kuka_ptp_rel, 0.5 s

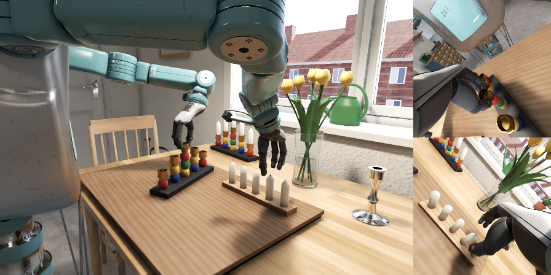R joints 96 50 -114 93 55 -37 55, 580 -268 130, 0 0 -100, 98 18 0, 52, tips 15 13 124, 24 80 125, 6 80 125. L joints 84 -7 -87 31 111 -101 -121, 486 10 154, 0 0 -100, 94 35 0, 22, tips 16 -29 124, 24 -65 125, 7 -66 125. Torso joints 304. Base. Camera 19 -706 374, 60 77 -23, 79 -62 0

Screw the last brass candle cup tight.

R: PTP_REL {A1 0.07, A2 0.00, A3 0.03, A4 0.13, A5 -0.07, A6 -0.14, A7 0.10}
R: GRIP(52.1)
L: PTP_REL {A1 -0.43, A2 7.34, A3 0.29, A4 11.73, A5 3.16, A6 7.74, A7 13.22}
L: GRIP(25.2)
L: SET_thumb({thumb_x 1.5, thumb_y 17.4, thumb_z 5.3})
L: SET_index({index_x 1.3, index_y -8.1, index_z 2.1})
L: SET_middle({middle_x 0.7, middle_y -12.4, middle_z 4.3})
